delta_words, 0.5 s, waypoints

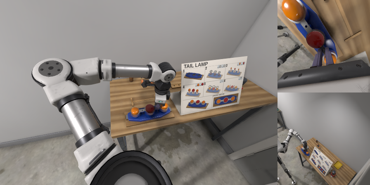R 105 455 341, -1 100 0, 15 0 99, 12. Base. Camera 533, 0 71 70, 100 0 0

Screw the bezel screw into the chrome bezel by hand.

R down 1 ccw 4 close 12 B500500500
